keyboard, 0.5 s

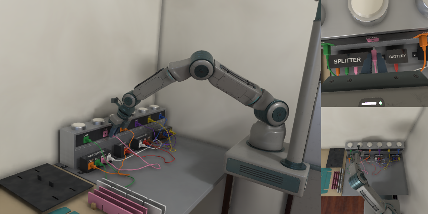R -202 437 1255, -41 88 26, 56 1 83, 12. Camera 573, 2 22 98, 100 -8 0

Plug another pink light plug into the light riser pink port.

> a23 r1 w14 x12
